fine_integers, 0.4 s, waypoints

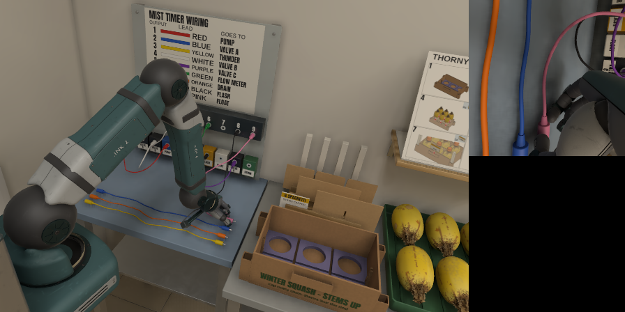R 582 -115 3, 32 -60 -73, 80 59 -13, 9, tips 17 30 106, 18 64 108, 7 44 74. Camera -190 -500 779, 76 39 -52, 50 -86 9
58166,-11539,330,10604,22353,-5836,937,1743,2962,10642,1753,6427,10788,660,4371,7437

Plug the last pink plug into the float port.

58953,-11421,212,11003,21406,-5125,907,1740,2958,10643,1708,6431,10790,658,4379,7456
